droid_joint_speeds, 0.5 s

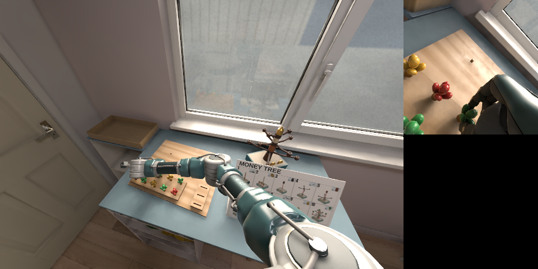R joints 58 15 -80 71 23 -91 101, 626 -61 962, -1 -5 -100, 72 -69 3, 10, tips 15 28 124, 15 63 126, 6 44 65, -10 41 57, -22 41 52. Torso joints 884. Base. Head -30 40. Camera 129 -45 1615, 66 -38 -64, -50 -87 0

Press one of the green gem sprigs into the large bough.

[0.09, 0.39, 0.09, 0.46, 0.14, -0.20, -0.04, 1.00, 0.000, 0.002, -0.002, 0.000, 0.000, 0.000, 0.000, 0.002, -0.001, -0.002, 0.002, -0.002, 0.000, 0.000, 0.000, 0.000, 0.000, 0.000, 0.000, 0.00, 0.00]
